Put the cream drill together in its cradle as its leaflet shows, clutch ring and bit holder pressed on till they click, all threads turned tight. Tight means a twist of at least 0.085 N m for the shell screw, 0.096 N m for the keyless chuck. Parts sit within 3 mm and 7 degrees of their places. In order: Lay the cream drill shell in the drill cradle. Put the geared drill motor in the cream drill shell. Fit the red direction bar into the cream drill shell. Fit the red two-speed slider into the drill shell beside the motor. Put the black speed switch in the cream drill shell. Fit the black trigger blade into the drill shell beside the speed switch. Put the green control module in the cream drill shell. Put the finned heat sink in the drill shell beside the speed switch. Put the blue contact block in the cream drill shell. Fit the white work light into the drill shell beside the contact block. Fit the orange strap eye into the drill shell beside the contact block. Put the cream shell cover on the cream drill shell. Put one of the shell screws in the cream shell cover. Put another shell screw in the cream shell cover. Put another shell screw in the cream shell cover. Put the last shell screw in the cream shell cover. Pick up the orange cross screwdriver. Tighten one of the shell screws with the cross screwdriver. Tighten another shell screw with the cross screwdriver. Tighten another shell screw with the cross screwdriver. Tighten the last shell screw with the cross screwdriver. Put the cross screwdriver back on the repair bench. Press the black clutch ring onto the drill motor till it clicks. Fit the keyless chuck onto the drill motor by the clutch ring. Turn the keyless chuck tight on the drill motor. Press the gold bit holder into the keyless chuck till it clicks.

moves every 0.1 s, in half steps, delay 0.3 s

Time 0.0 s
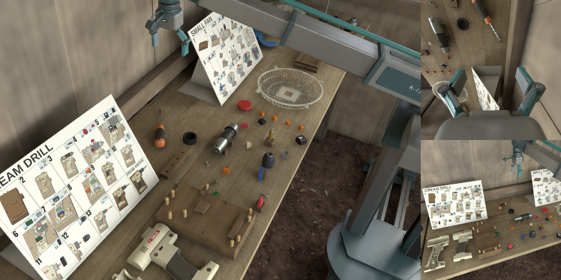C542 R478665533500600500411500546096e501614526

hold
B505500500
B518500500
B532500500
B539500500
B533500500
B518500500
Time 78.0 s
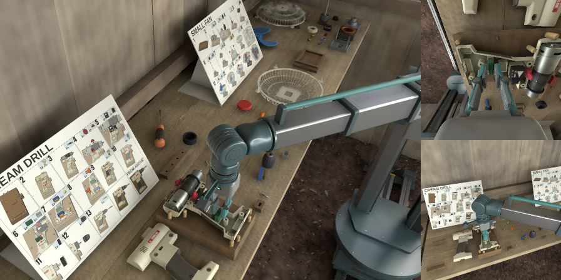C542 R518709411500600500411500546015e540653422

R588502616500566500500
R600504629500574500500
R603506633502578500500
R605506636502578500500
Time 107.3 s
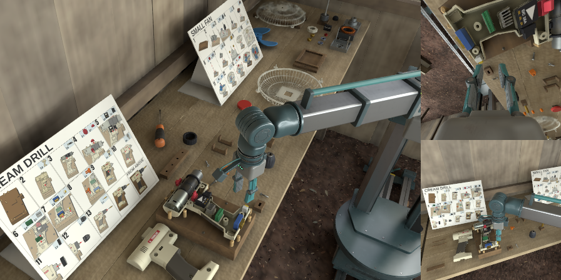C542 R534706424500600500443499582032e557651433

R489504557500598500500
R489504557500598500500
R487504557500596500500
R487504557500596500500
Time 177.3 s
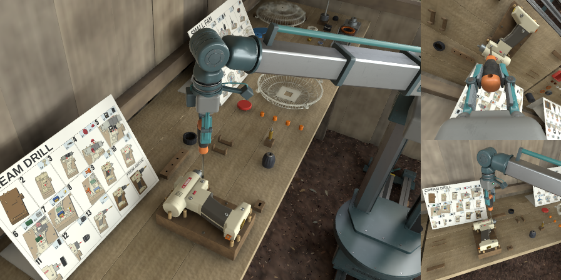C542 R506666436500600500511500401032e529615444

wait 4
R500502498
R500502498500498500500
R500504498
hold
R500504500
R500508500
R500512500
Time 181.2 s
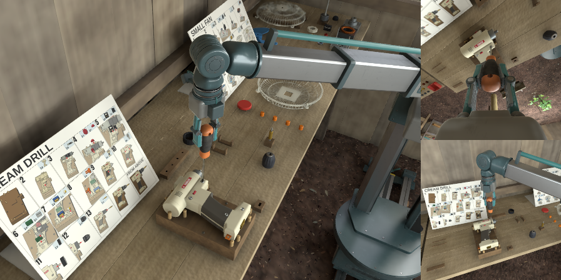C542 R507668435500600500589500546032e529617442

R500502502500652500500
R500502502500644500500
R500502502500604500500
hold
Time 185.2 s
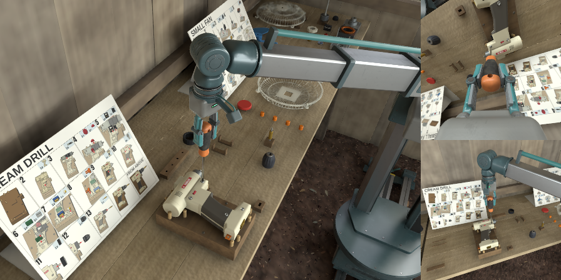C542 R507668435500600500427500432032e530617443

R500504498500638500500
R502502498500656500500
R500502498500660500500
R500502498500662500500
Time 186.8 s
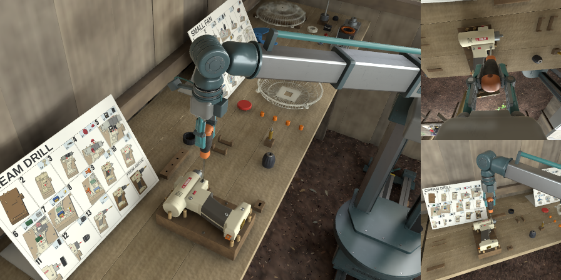C542 R507669435500600501560499580032e529618442

R498502502500662502500
R498502502500662502500
R500502502500664502500
R500504502500656502500
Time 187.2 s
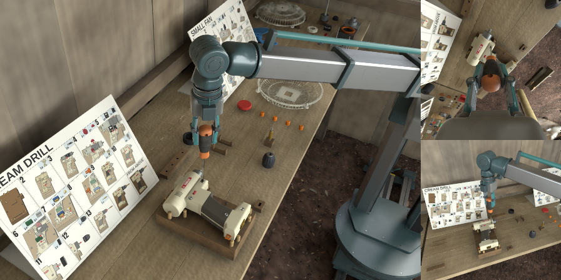C542 R506669435500600500600500503032e529618442

R500502502500614502500
hold
R500502500500524500500
hold
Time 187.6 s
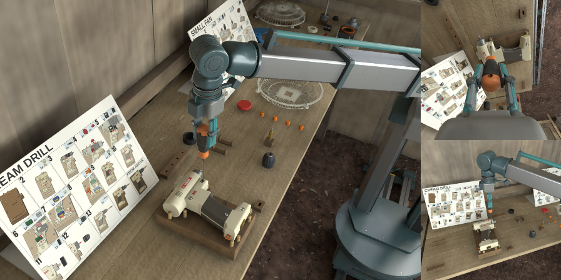C542 R506669435500600500566500425032e529618443

hold
R500502500
R500500500500498500500
R500494500500494500500
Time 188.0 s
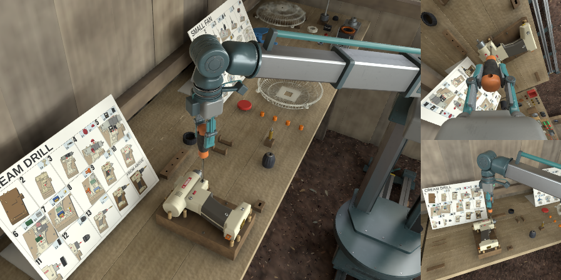C542 R506669435500600500551500414032e529618443

R500492500500490500500
R500492500500484500500
R500494500500460500500
R498498500500416500500
R498500498500376500500
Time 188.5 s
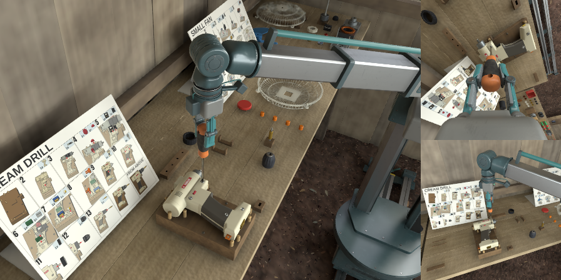C542 R506668435500600500554500416032e529617443

R500500498500352500500
R500500498500344500500
R500498498500342500500
R500498498500342500500
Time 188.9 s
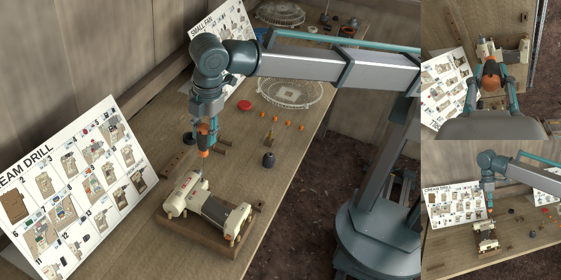C542 R506668435500600500586500448032e529617443

R502500498500342500500
R502500498500342500500
R502500500500340500500
R502500500500340500500
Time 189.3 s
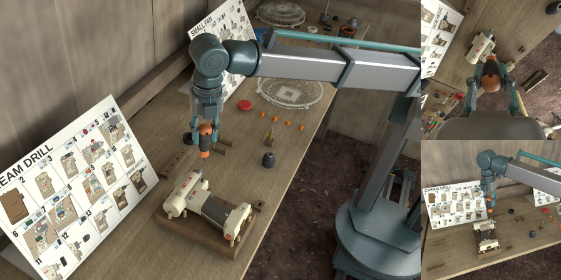C542 R506668435500600500595500532032e529617443

R502500500500340500500
R502500500500340500500
R502498500500340500500
R502498500500340500500
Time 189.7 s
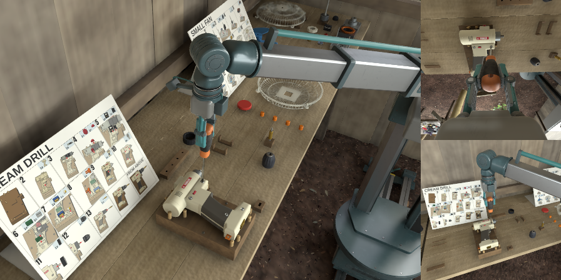C542 R507668435500600500535500594031e529617443

R502498502500342500500
R502500502500342500500
R500500502500340500500
R500500502500340500500
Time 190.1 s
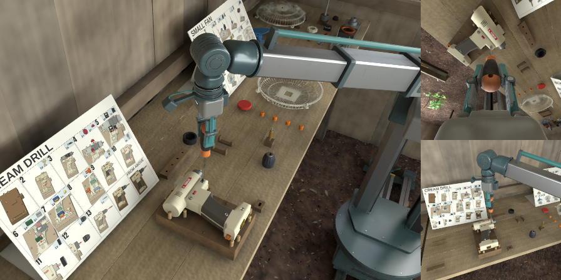C542 R507668435500600500450500587031e530617443

R500500502500340500500
R500500502500340500500
R500500502500340500500
R498502502500368500500
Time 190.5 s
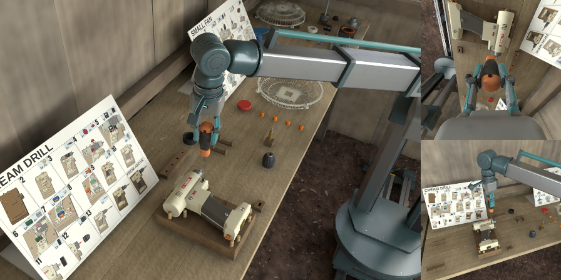C542 R507668435500600500401500517031e530617443

R498506500500414500500
R500510500
hold
R502504500500524500500
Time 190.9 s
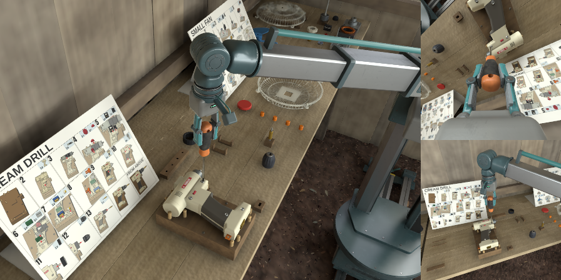C542 R507668435500600500417500445031e530617443

R502504500500574500500
R500504498500620498500
R500504498500648498500
R500504498500660498500
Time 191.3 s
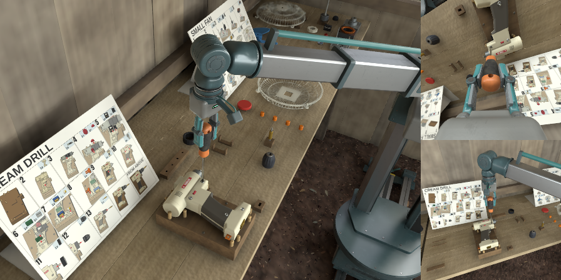C542 R507669435500600500424500435031e530618443

R500504498500664500500
R500504498500664500500
R500504498500664500500
R498504498498664500500
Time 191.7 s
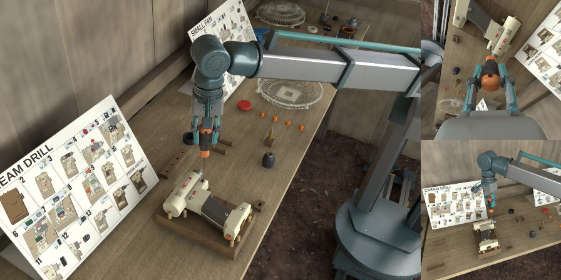C542 R507669435500600500400500507031e530618443

R498504498498666500500
R498504498498666500500
R498504498500666500500
R496504497500664500500
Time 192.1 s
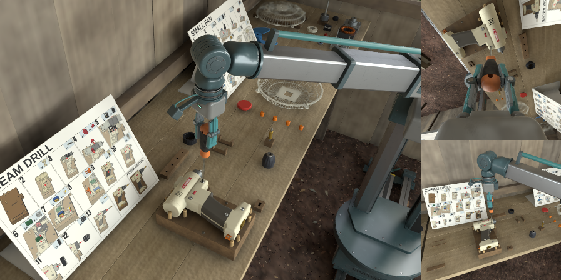C542 R507669435500600500434500576031e530618443

R496504497500664500500
R496504499500664502500
R498504500500664502500
R498504500500666502500
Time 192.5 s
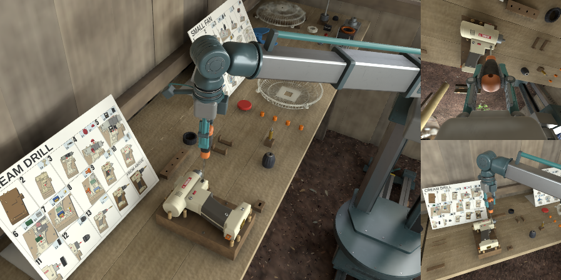C542 R507669435500600501529499596031e530618442

R498504502500666502500
R498504502500666502500
R498504502500664502500
R498504502500664502500
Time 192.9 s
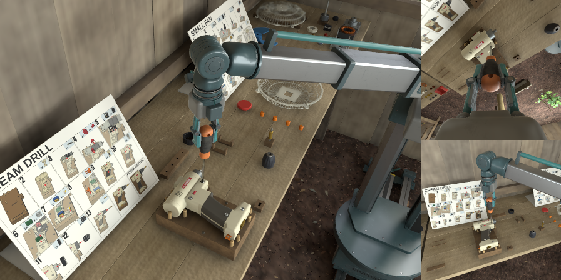C542 R507669435500600500593499536031e529618442

R500504502500664502500
R500504502500638502500
R500504502500590500500
hold
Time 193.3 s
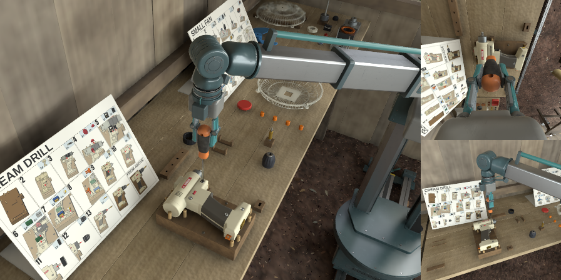C542 R506669435500600500587500450031e529618443

hold
R498504500502506500500
hold
hold
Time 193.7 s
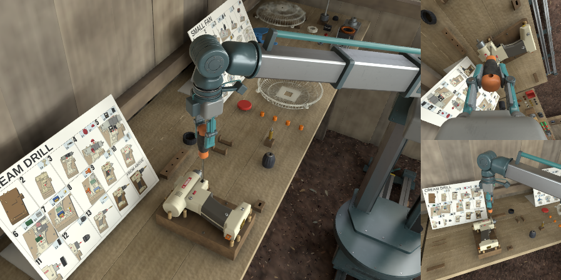C542 R506669435500600500553499415031e529618443

R500498500500498500500
R500492500500494502500
R500492500500488502500
R500492500500478502500
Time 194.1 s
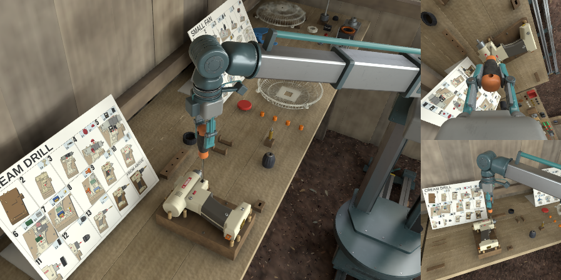C542 R506669435500600500552500414031e529618443

R500496500500438500500
R498500500500396500500
R498500498500362500500
R500500498500348500500
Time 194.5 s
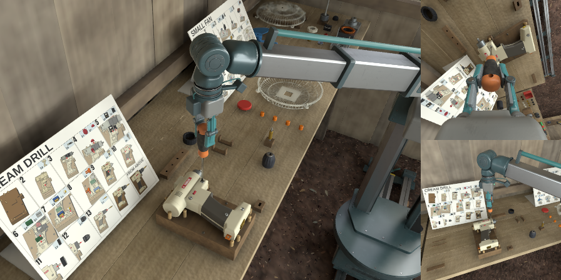C542 R506668435500600500559500419031e529617443

R500498498500344500500
R502498498500342500500
R502498498500342500500
R502500498500340500500
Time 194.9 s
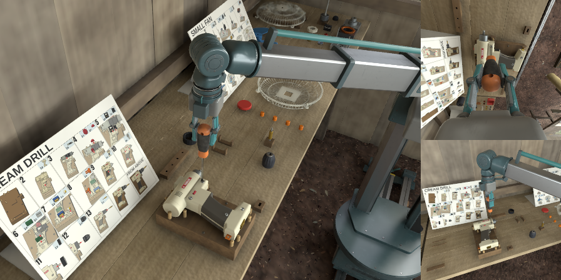C542 R506668435500600500595500468031e529617443

R502500498500340500500
R502500500500340500500
R502500500500340500500
R502500500500340500500
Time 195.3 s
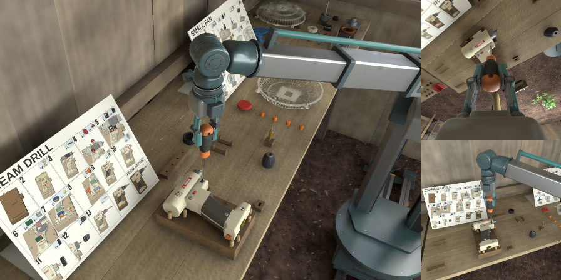C542 R507668435500600500579500561031e529617443

R502500500500340500500
R502500500500342500500
R500500502500342500500
R500500502500342500500
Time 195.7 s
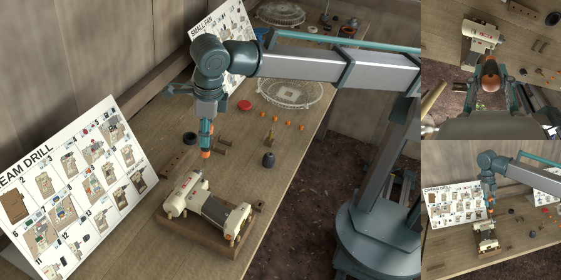C542 R507668435500600500503500600031e530617443

R500500502500340500500
R500498502500340500500
R500498502500340500500
R500498502500340502500
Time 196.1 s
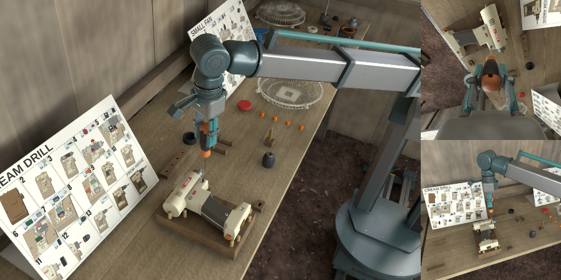C542 R507668435500600500433500574031e530617443

R500500502500340500500
R500500502500348500500
R500506500500390500500
R500510500500438500500
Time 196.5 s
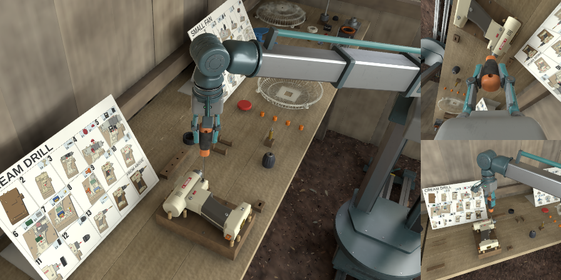C542 R507668435500600500401500484031e530617443

hold
R500506500500500500500
R500504500500544500500
R500504500500590500500
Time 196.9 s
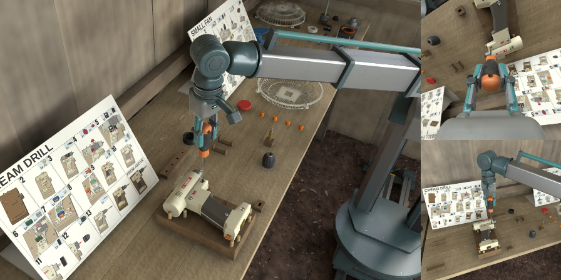C542 R507669435500600500426500433031e530618443

R500504498500626500500
R500504498500642500500
R500504498500646500500
R500504498500648500500
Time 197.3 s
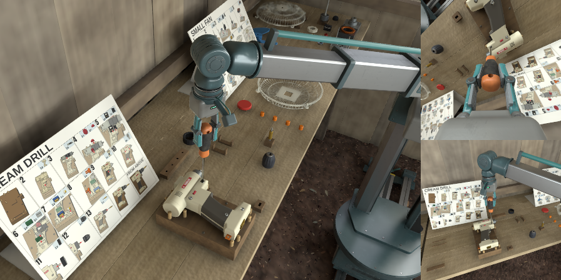C542 R507669435500600500412500453031e530618443

R500504498500648500500
R500504498500648500500
R498504498498648500500
R498504498498648500500
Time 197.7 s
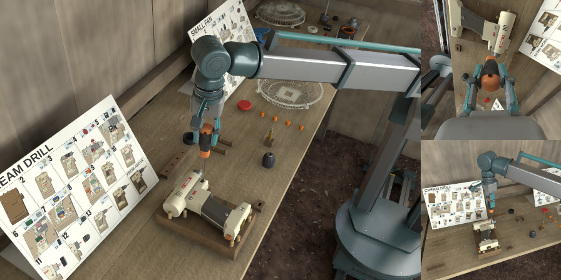C542 R507669435500600500405500531031e530618443

R498504498498650500500
R498504498498650500500
R498504498498648500500
R498504500498648500500
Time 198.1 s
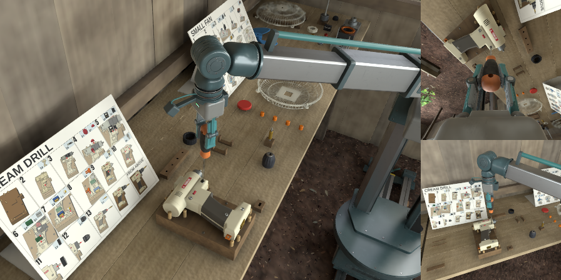C542 R507669435500600500448500586031e530618443

R496504499498648500500
R496504499500648500500
R498504500500648500500
R498504500500648502500
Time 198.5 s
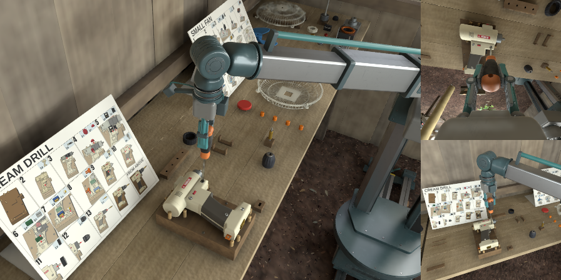C542 R507669435500600500537500593031e530618442

R498504500500648502500
R498504502500650502500
R498504502500650502500
R498504502500642502500
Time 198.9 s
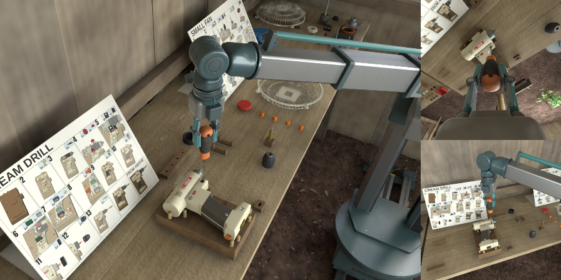C542 R506669435500600500589499546031e529618442

R498502502500602502500
R498502500500558502500
hold
hold
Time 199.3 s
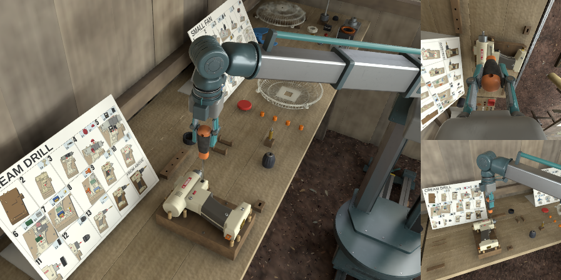C542 R506669435500600500591500458031e529618443

hold
hold
R500502502500548500500
R500502502500590500500
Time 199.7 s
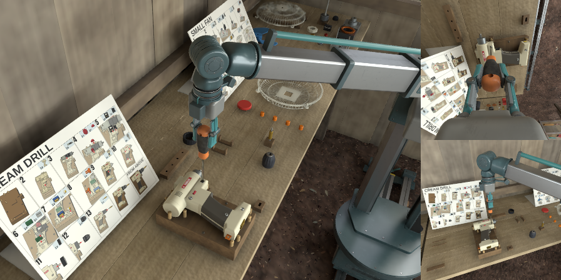C542 R506669435500600500583500444031e529618443

R500502502500590500500
hold
hold
hold
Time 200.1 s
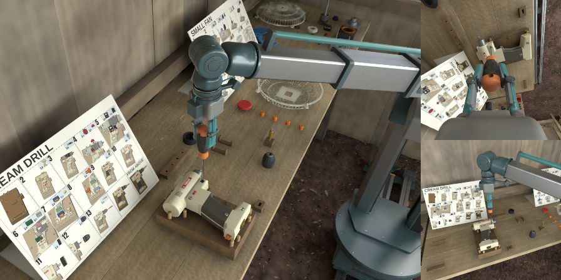C542 R506669435501600500564500424031e529618443

hold
hold
R500498500500496500500
R500492500500492500500
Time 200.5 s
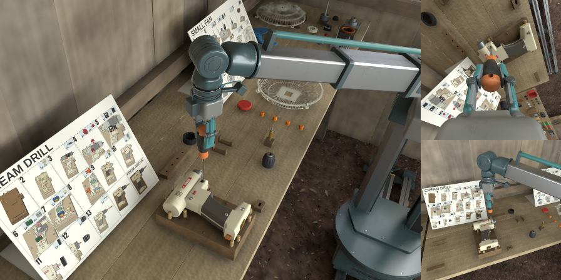C542 R506669435500600500551500414031e529618443

R500492500500488500500
R500492500502478502500
R500496498500440502500
R500498498500398500500
R500500498500366500500
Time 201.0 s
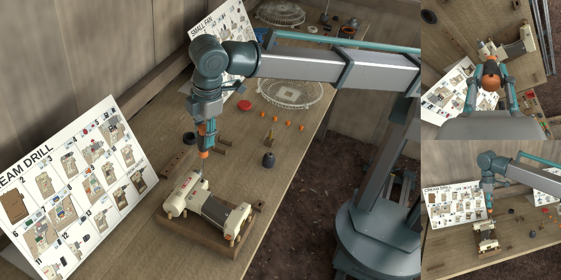C542 R506669435500600500554500416031e529618443

R500500498500352500500
R500500498500348500500
R500500498500346500500
R500500498500346500500
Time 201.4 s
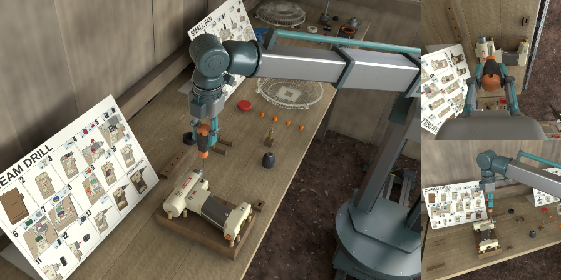C542 R506668435500600500590500456031e529617443

R500500498500354500500
R500504500500394500500
R500508500500440500500
R500510500500476500500
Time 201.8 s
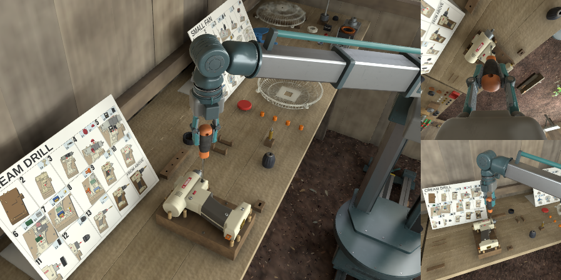C542 R506668435500600500596500529031e529617443

R500506500500500500500
R498506500500540500500
R498504500500582500500
R498504500500616502500
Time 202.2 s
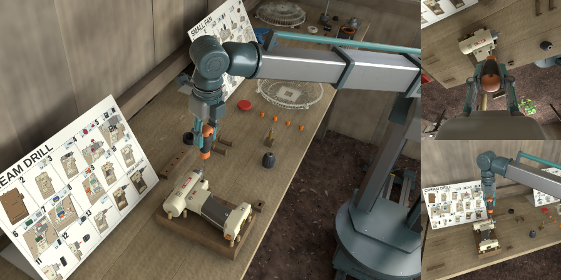C542 R507669435500600500572500569031e529618443

R500502500500624502500
R500502500500594502500
hold
hold
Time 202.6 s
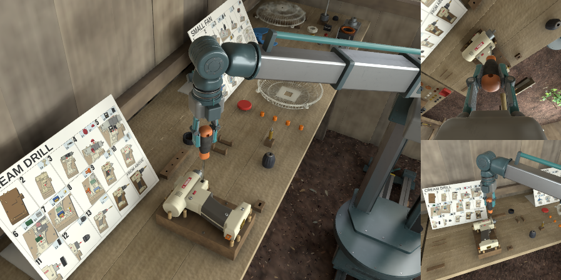C542 R506669435500600500594499533031e529618442

hold
hold
hold
R498502500500494500500
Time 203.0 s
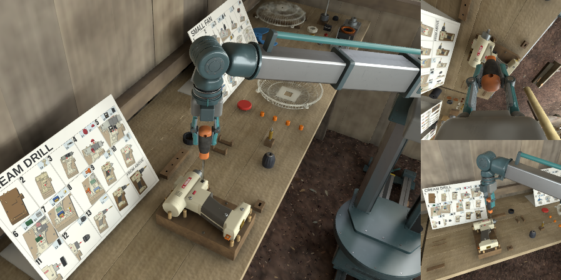C542 R506669435500600500600500503031e529618442

R498502500500484500500
R498496500500480500500
R500490500500474502500
R500486500498446502500
R500486500498408502500
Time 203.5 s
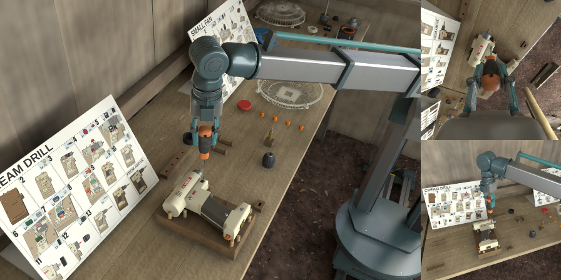C542 R506669435500600500600499507031e529618442

R502484498500378500500
R500484498500364500500
R501484496502360500500
R499488494500360500500
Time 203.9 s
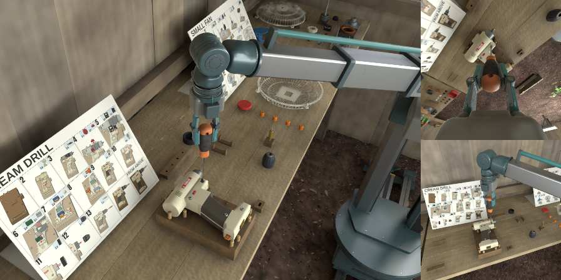C542 R506667435500600500592500539031e529617443

R496492489500358500500
R495496485500358500500
R491498482500356500500
R490500478500356500500
